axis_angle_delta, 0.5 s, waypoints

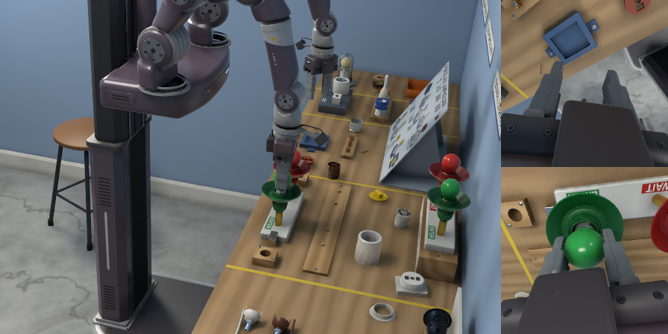R 391 -231 953, 0 0 -100, -7 100 0, 43. L 389 280 990, 0 0 -100, -67 -74 0, 50. Base. Camera 646 -1722 1792, -20 86 -47, 97 25 5

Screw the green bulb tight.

right position: 0.0 0.0 0.1; rotation: -0.01 0.01 1.00 6.9; gripper: 5.5
left position: 0.0 0.0 0.0; rotation: -0.88 -0.03 -0.48 0.3
base: 0.0 0.0 0.0
